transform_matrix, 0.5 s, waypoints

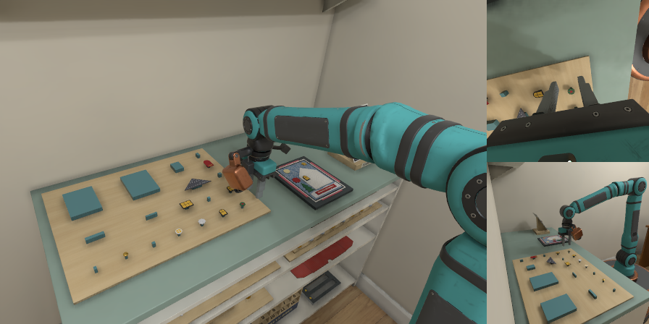R 560 -292 844, 0 -1 -100, -92 38 0, 38. Camera 247 365 1417, 40 -73 -55, -85 -52 8
matrix: -0.381 -0.925 -0.003 0.560 -0.925 0.381 -0.006 -0.292 0.006 0.000 -1.000 0.844; gripper: 0.038

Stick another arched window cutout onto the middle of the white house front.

matrix: -0.380 -0.925 0.000 0.601 -0.925 0.380 0.001 -0.191 -0.001 0.000 -1.000 0.836
